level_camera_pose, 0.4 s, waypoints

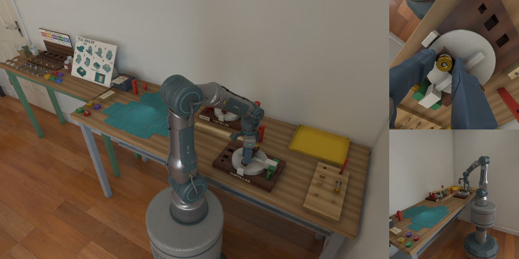R 218 884 922, 1 100 5, 6 -5 100, 33. Base. Camera 987, -1 62 78, 100 2 0
R554721480501600505506495600033 B500500500

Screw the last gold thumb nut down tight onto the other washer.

R551721479496600503422495563033
